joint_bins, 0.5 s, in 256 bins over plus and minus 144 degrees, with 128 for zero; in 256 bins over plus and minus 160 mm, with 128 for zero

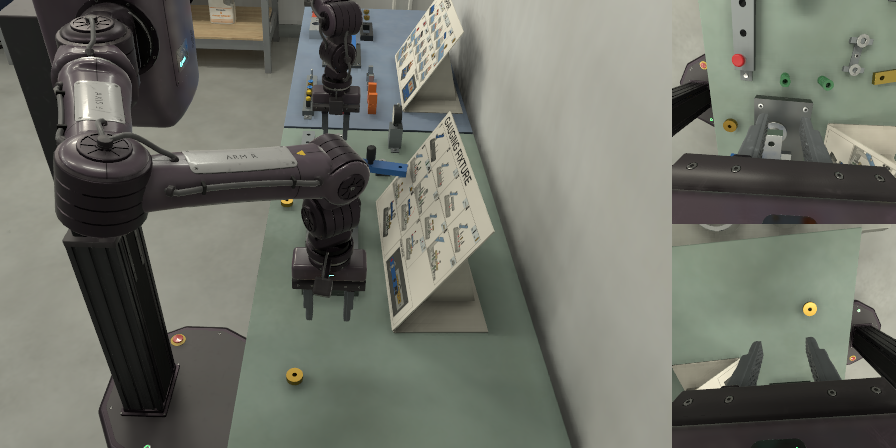R joints 88 75 -101 108 -77 -5 32, 410 -368 1044, 0 0 -100, -100 0 0, 50. L joints 100 52 -122 113 -65 -4 58, 411 234 1016, 0 0 -100, 100 0 0, 36. Torso joints 900. Base. Camera 416 -1001 1754, 0 77 -64, 100 2 3

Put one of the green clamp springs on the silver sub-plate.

128 128 128 128 128 128 128 115 119 129 128 121 134 124 121 84 129 128 128 128
